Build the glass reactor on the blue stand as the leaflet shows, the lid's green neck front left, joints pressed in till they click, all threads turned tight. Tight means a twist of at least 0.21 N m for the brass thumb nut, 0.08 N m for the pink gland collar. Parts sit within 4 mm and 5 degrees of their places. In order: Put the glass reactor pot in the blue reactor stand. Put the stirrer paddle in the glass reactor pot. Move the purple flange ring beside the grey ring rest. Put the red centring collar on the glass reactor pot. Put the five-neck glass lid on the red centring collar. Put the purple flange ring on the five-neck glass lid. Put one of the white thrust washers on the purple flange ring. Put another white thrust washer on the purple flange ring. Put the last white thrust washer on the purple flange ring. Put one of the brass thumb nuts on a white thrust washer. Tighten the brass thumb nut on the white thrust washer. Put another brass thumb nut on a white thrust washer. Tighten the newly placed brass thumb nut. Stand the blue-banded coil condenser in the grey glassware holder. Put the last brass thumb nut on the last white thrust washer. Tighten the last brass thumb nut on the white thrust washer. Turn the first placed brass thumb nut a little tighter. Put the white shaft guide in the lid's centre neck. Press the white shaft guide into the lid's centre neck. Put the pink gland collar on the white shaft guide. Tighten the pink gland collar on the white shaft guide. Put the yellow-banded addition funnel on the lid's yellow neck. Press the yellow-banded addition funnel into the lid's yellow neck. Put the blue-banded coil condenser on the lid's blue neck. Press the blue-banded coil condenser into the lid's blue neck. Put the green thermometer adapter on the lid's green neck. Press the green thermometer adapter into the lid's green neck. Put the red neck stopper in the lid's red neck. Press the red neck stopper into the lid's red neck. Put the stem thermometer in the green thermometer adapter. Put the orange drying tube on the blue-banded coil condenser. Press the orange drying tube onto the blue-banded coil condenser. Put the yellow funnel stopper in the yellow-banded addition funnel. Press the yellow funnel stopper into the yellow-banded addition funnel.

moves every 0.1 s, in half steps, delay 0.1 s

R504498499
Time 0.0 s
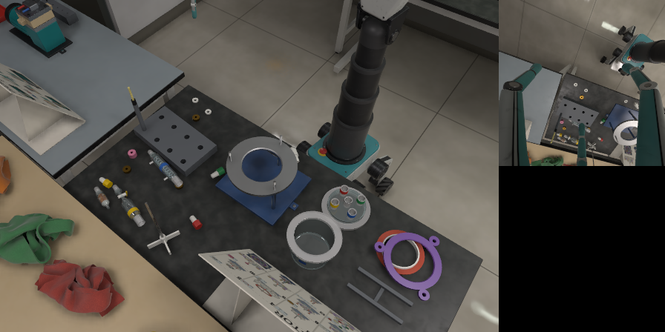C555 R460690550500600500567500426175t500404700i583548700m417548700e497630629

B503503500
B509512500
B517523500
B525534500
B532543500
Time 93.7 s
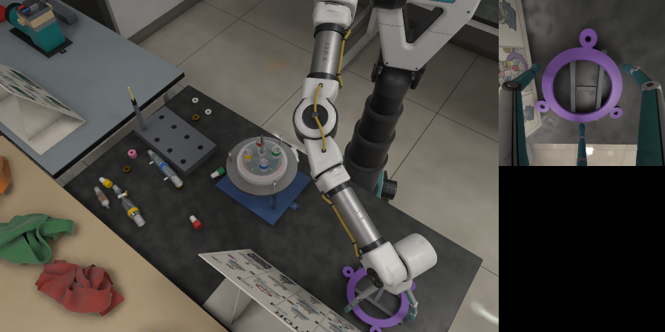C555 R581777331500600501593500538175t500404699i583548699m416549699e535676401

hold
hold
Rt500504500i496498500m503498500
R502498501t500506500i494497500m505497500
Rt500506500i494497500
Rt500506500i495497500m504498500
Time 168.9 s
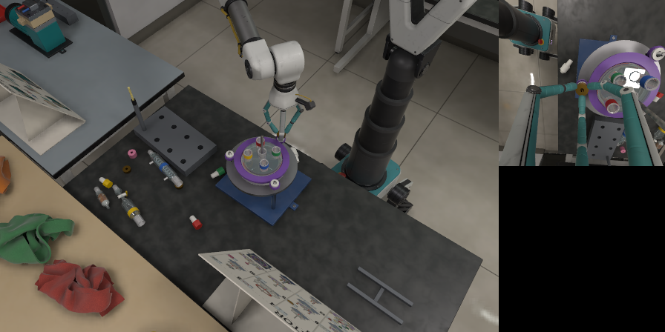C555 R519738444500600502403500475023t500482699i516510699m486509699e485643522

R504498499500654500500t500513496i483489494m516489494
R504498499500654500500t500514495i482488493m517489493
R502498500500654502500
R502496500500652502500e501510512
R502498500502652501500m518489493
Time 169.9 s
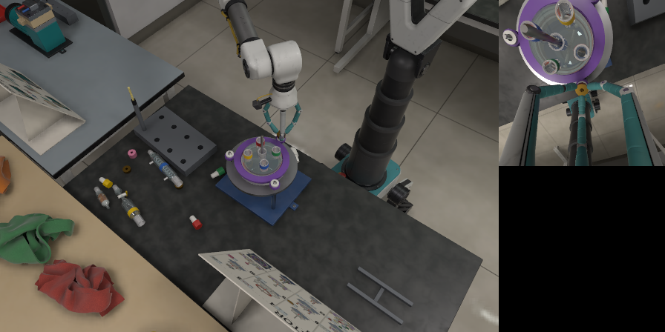C555 R519738444502600500525499597022t500482698i515510699m486508699e486648524

R502498500500652502500
R502498501500652502500e501512514
R502498501500654500500
R500498502500654500500
R502498501500654500500
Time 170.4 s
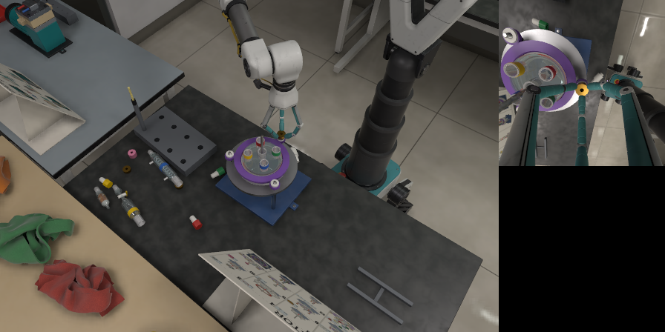C555 R519738444501600499596499528022t500482698i515510699m486509699e486651526

R502498501502654501500e501512506
R502496501502654501500
R502498501502650501500
R502498501500630500500
R504498501500604500500t500513496i483487493
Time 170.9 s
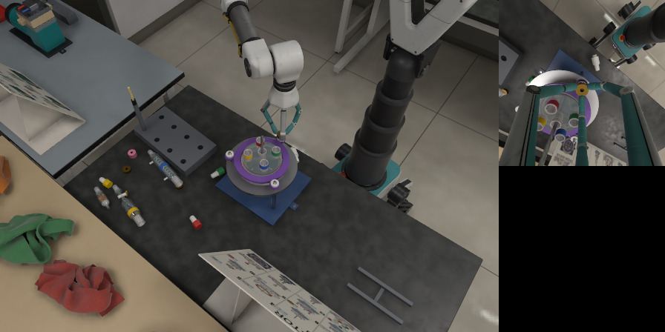C555 R519738444500600499574500433022t500483698i515510699m486509699e487654526

R504496501500566500500
hold
hold
hold
R504498501500502500500
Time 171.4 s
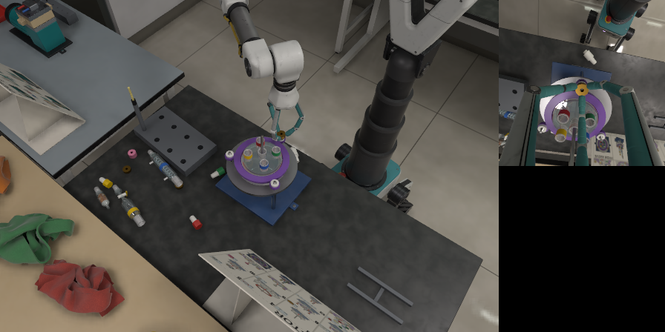C555 R519738444500600499552500415022t500483698i516509699m486509699e487655526

hold
hold
R504496501500476500500t500510497i486492495m513491495
R504496501500450500500t500503499i495497498m504497498e498488500
R504496501502412500500t500499500i501500500m500501500
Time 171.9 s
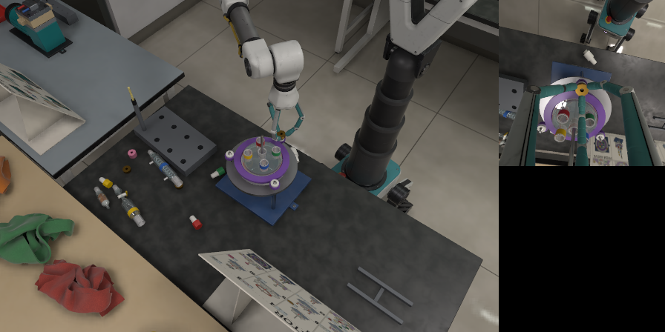C555 R519738444500600499560499420023t500482698i515510699m484508699e487655526

R504498501502382500500t500499500i502499500m500502500
R504498499502362500500t500498500i503500500m500502500
R504498499500352500500t500498500i503501500m500502500e497482497
R504498499500348500500t500498500m500501500
R502498500500348500500
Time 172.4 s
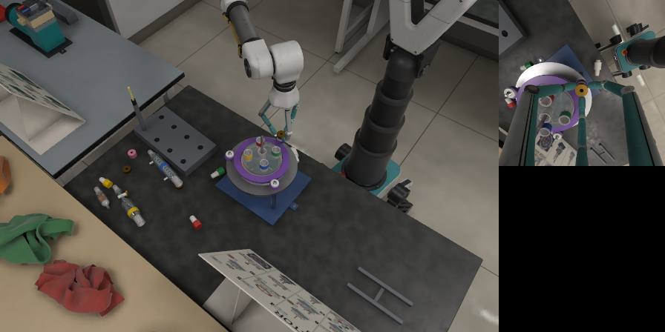C555 R519738444500600500600500495029t500479698i519511699m483510699e486652525

R502496500500348500500t500501500
R502498500500346500500t500499500i501501500m498501500e497484503
R502498500500346500500t500498501m497501500
R502498500500346500500
R504498499500348498500
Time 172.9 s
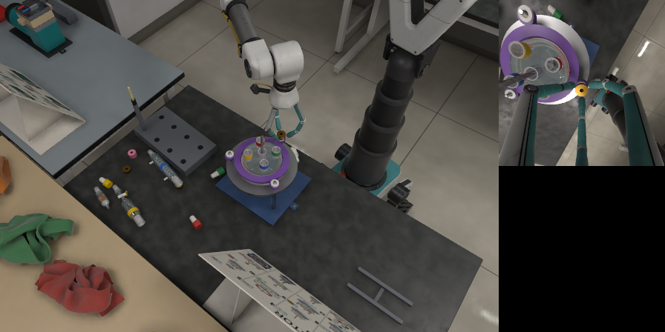C555 R519738444500600501554499584033t500477699i520512699m480511699e486649524

R504498499500348498500m499501500e497482503
R502498501500348498500
R502498500498346500500
R502498500498346500500
R502496500498346500500
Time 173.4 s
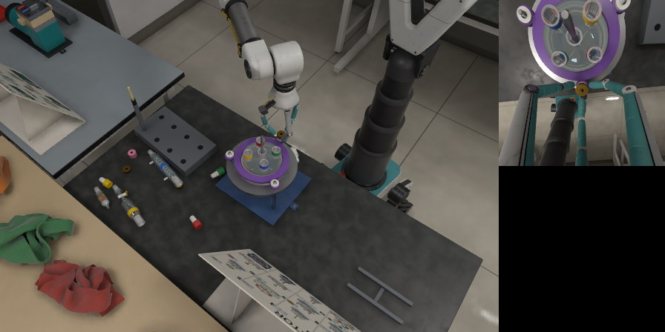C555 R519738444500600500455500589034t500477699i520512699m479512699e485646523

R502496501500348500500e499484502
R504498501500348500500
R504498499500348498500
R504498499500346498500
R502498500500346500500
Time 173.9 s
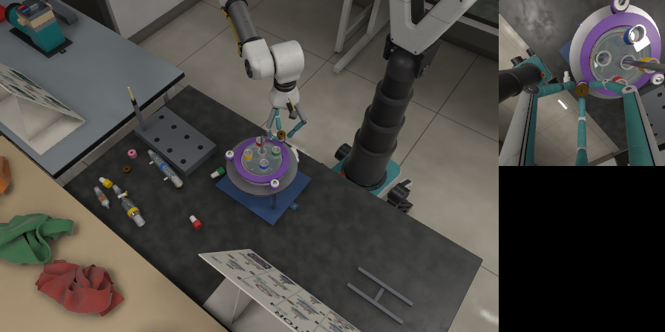C555 R519738444500600500400500507034t500477699i520512699m479512699e485643522

R502498501500346500500e499488502
R504498499500348500500
R504498499500348500500
R502498500500348500500e500486498
R502498500500350500500
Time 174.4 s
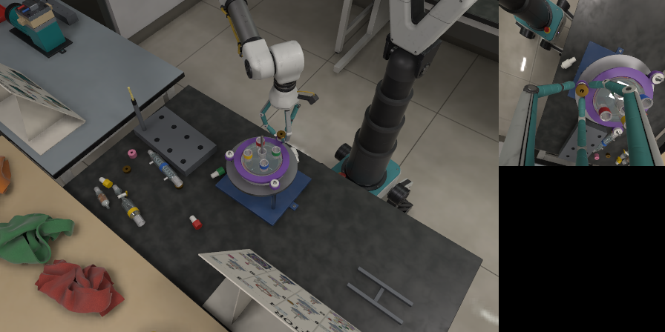C555 R519738444500600500443500418034t500477699i520512699m479512699e485641522

R502498500500370498500
R502498500500396500500
R502498500500434500500
R504496501500464500500
hold
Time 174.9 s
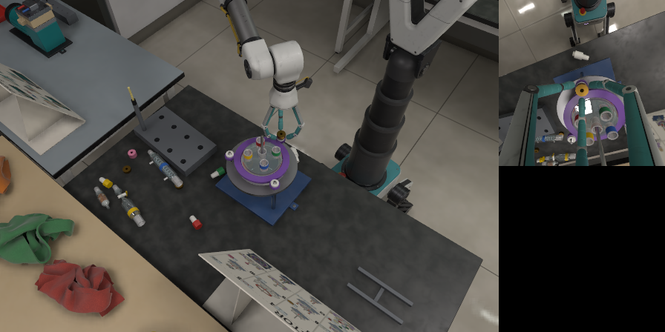C555 R519738444500600500506500400034t500477699i520512699m479512699e485640521

hold
R502498500
hold
Rt500503500i498499500m502499500
Rt500505500i496498500m504498500
Rt500505500
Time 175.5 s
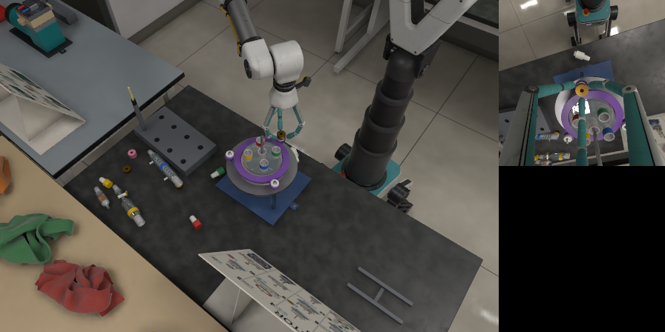C555 R519738444501600500508500400030t500479699i519511699m481511699e485640521

Rt500505500i496498500m504498500
Rt500501500i496498500m504498500
Rt500499500i501500500m499500500
Rt500506498i493496498m506496498
Rt500513496i486492495m513492495
R504498499500504500500t500517494i481489492m519489492
R502498500500524500500m518489493
R501498498500550500500t500515495i482490493m518489493
R501498498500586500500i482491493
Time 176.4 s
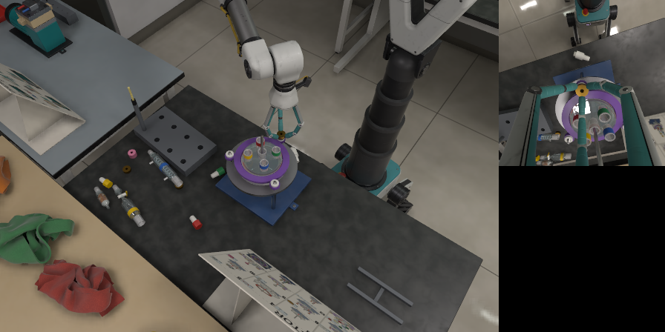C555 R519738444501600500502500400022t500483699i516508699m484510699e485640522

R501498498500616500500i481493493e500504508
R501498498500638502500
R501498498500648502500
R501498498500652502500
R501498498500654500500
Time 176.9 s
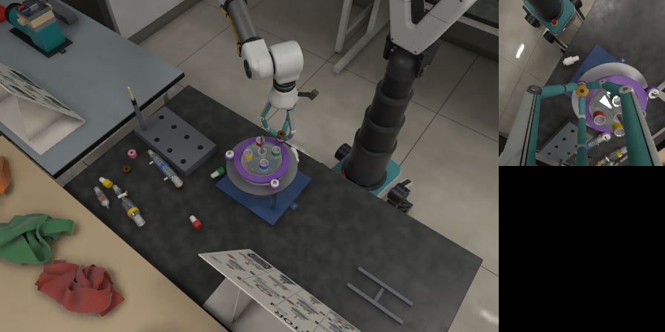C555 R519738444501600500429501430022t500483699i516507699m484509699e485642522

R500498500498654500500e501510512
R500498500498654500500i480494493m518488493
R502498500500654502500
R502498500500654500500
R502498500500654500500
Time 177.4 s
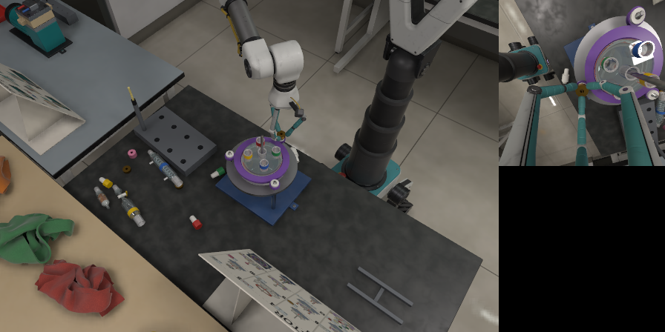C555 R519738443500600499404500526022t500483699i515509699m484509699e485644523

R502498500500654500500e500510510
R502498501500654502500
R502498501500654502500
R502498501500654500500
R502498501500654500500
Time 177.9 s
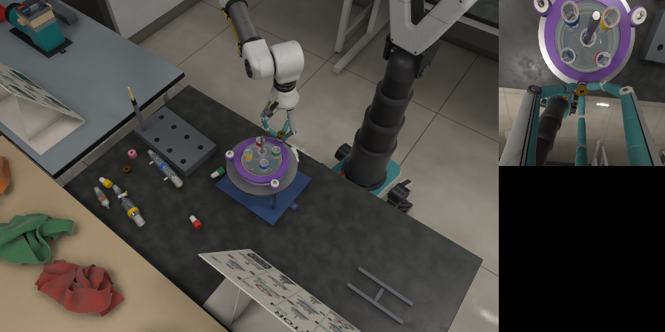C555 R519738443499600500474500597022t500483699i515509699m484509699e485647524

R504498501500654500500e502514508
R504498499500652500500t500514496i482491493m519490493
R504498499500652500500
R504498499500654500500
R504498499500654500500e503514503
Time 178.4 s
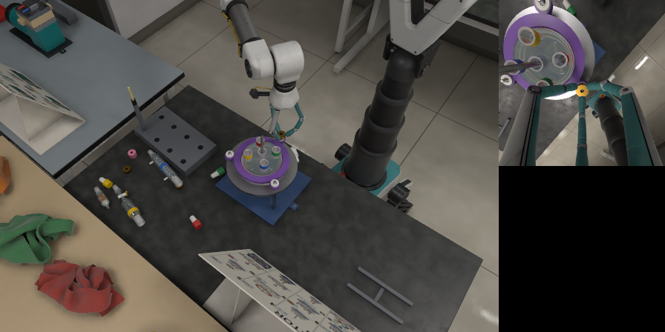C555 R519738444500600500570500571022t500484699i515509699m485510699e486650524

R504498499500654500500
R504498499500654500500i480491493m517487493
R504498499500654500500
R504498499500654500500e503516505
R504498499500650500500
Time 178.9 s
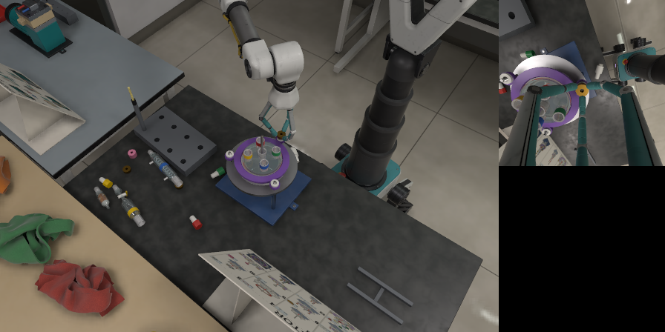C555 R519738444500600500597500475022t500483699i516509699m485510699e486654525

R504498499500630500500
R503498497500604500500
R501498498500566500500
R503498497500536500500
hold
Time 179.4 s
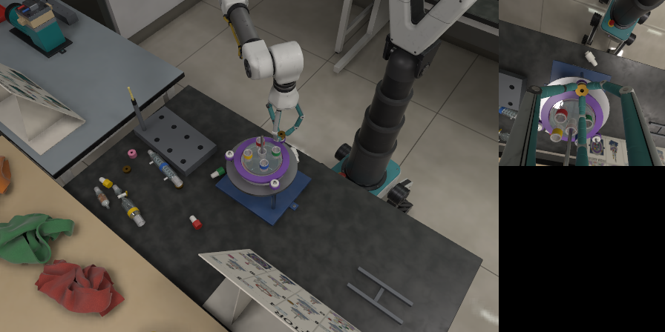C555 R519738444500600500554500416022t500483699i516509699m485509699e487656525

hold
Ri480493493m516488493
hold
R501498498500496500500t500511497i485494495m512491495
R501498498500476500500t500504499i495498499m504497499
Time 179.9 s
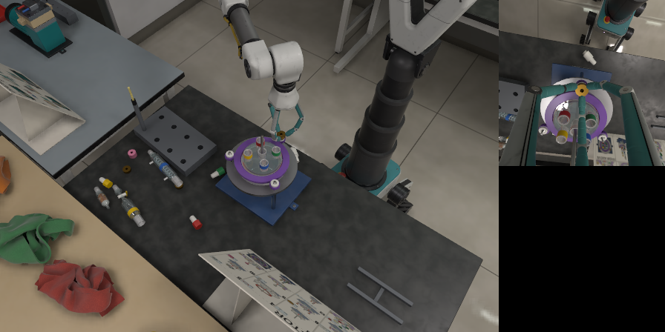C555 R519738444500600500550500414022t500483699i515509699m485509699e487656525

R504498499500450500500t500499500i501500500m500501500
R504498499500412500500t500499500i501500500m499501500e497484503
R504498499500380500500t500499500i501501500m499501500
R502498500498360500500t500498500i502501500m498501500
R502498500498352500500t500497500i503501500m497502500
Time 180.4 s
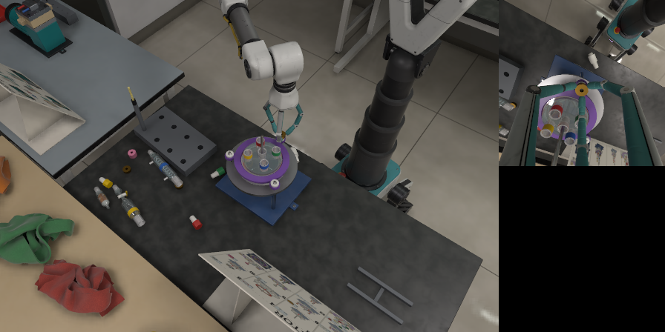C555 R519738444500600501585500447027t500480700i517510699m483510699e486654525

R502498501498350500500
R502498501500348500500t500498500i501501500e497480503
R502498500500346500500i501501500
R502496500500346500500t500499500m499500500
R504498501500346500500
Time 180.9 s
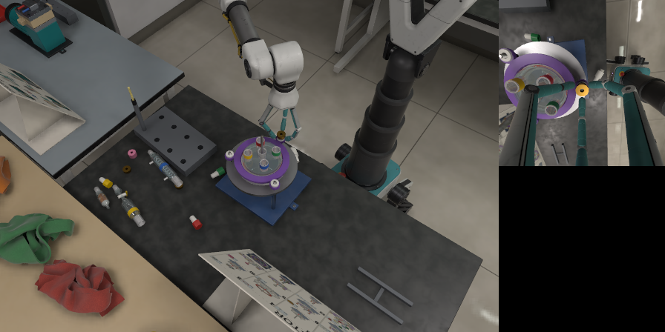C555 R519738444500600500589500545033t500477700i520511699m480512699e486650524

R504498499500346500500
R504498499500346500500e496480501
R502498500500348500500
R502498500500348500500
R502498501498348500500
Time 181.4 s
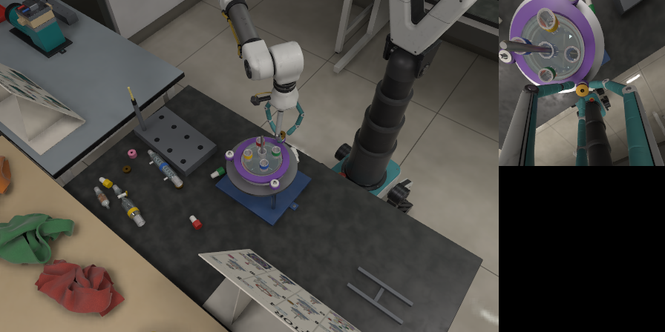C555 R519738444500600500506500600034t500476700i521512699m480512699e485647523

R504498501498346500500
R502498501500346500500e498482500
R502496500500346500500
R502496500500346500500
R504498499500346500500
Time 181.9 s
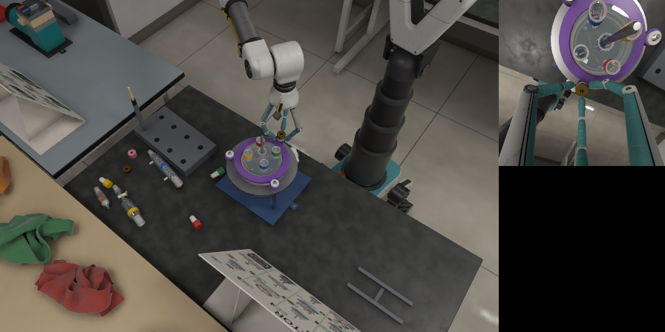C555 R519738444500600500417500556034t500476700i521512699m480512699e485644523

R502498500500346500500
R504498499500348500500
R502498500500348500500e499486502
R502498501500348500500
R502498501500346500500
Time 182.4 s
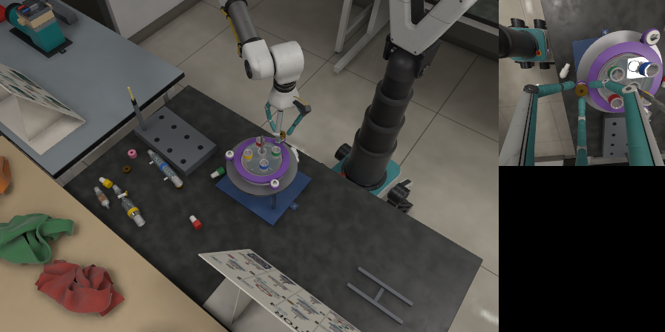C555 R519738444500600500410500457034t500476700i521512699m480512699e485642522

R504498499500346500500
R504498499500350500500e500486498
R504498499500370500500
R502498500500396500500
R502498500500434500500
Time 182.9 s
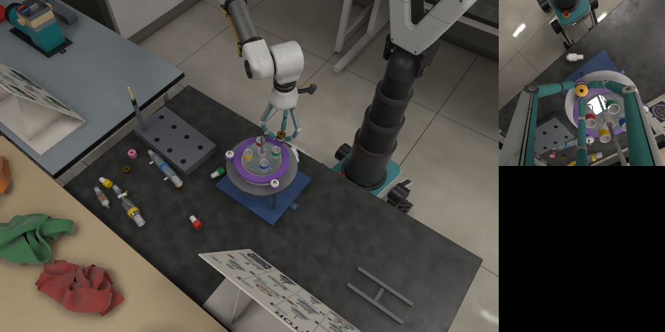C555 R519738444500600500486500401034t500476700i521512699m480512699e485640521

R502498500500464500500
hold
hold
hold
hold
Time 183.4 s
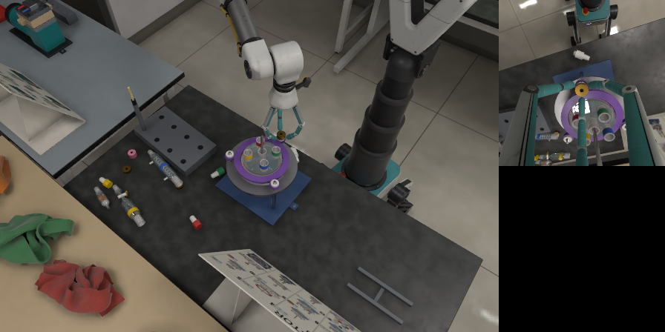C555 R519738444500600500508500400034t500476700i521511699m480512699e485640521

Rt500503500i498499500m502499500
Rt500505500i496498500m504498500
Rt500505500i496498500
Rt500505500i496498500m504498500
Rt500500499i496498500m503498500
Ri499500500m499500500
Rt500507498i493496498m506496498
Rt500514497i487492495m513492495
R504498499500504502500t500513497
R504496499500524502500i487492495
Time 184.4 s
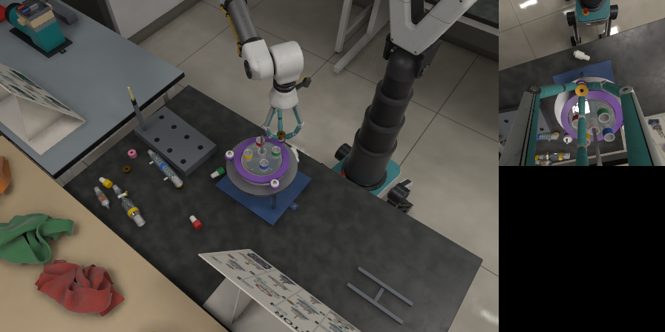C555 R519738444500600500508500400023t500482699i516509699m484509699e485640521

R504496499500550500500i487491495m513493496
R504496499498586500500m513492495
R504496501498616500500t500512496i486492495
R504496501498638500500i485493494m513491495e500506510
R504496499500648500500t500513496i484492494m514490494
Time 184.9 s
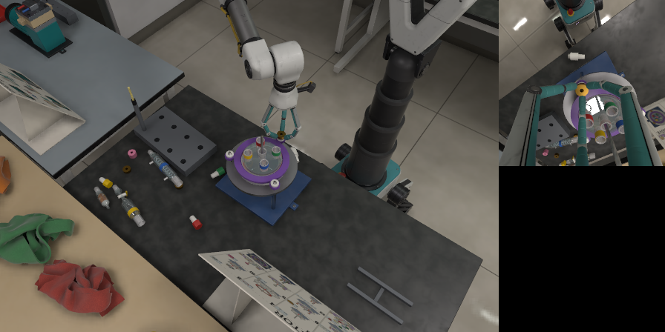C555 R519738444500600500461500408023t500482699i516508699m485510699e485641522

R504496499500652500500i483492494
R504496499500652500500m515489494
R504496499498654500500t500513496
R504496499498654500500t500514496i482490493m516488493
R504496499498654500500i481490493m517488493e500508510
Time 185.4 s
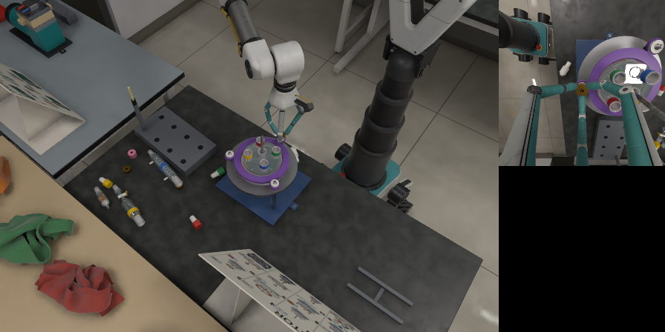C555 R519738444500600500401500485022t500483699i515509699m485510699e485644523

R504496499500654500500
R504496499500654500500m517487493
R504496499500654500500
R502496500499654502500
R504496499500652502500
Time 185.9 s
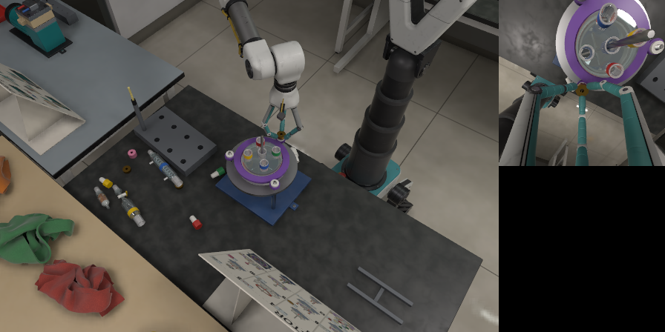C555 R519738444500600500438500578022t500483699i516509699m485510699e485646523

R504496499500652500500e500512510
R504496499500654500500
R502496500498654500500
R502496500500654502500
R502496501500654500500
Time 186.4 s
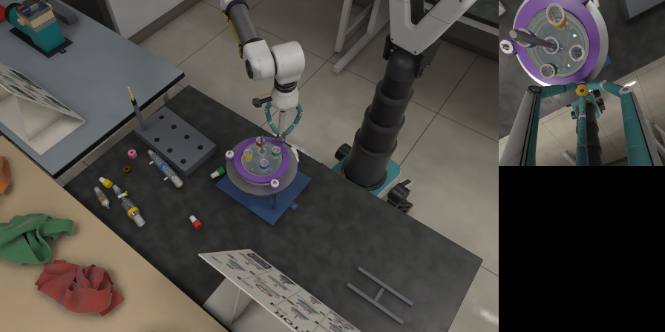C555 R519738444499600500536500593022t500483699i516509699m485509699e486649524

R504496499500654500500e502514508
R504496501500654500500
R504496501500654500500
R504496501500654500500
R504496501500652500500t500515495i480491492m516488493e502512510
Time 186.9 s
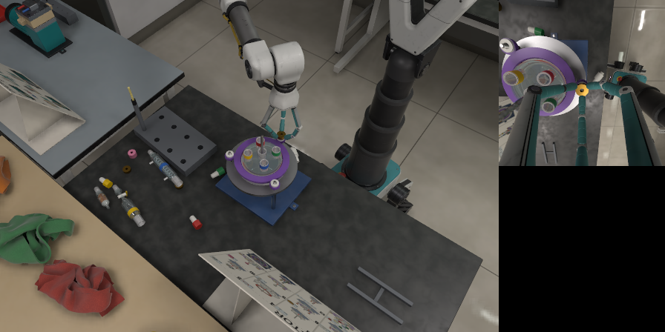C555 R519738444500600500599500516022t500482699i516508699m485509699e486653525

R504496499500652502500
R504498499500650502500
R504496499500630500500
R504496499498604500500
R504496501498568500500
